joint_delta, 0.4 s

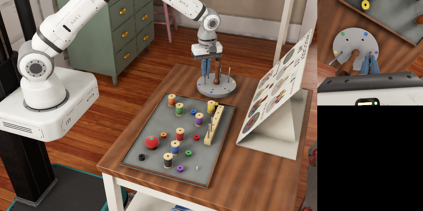R joints -36 44 84 0 52 93, 558 373 858, 0 0 -100, -84 -54 0, 3. Torso joints 451. Base. Camera 841 -811 1595, -31 74 -60, 93 36 -3

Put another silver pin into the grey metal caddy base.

R500500500499499500513 B500500500
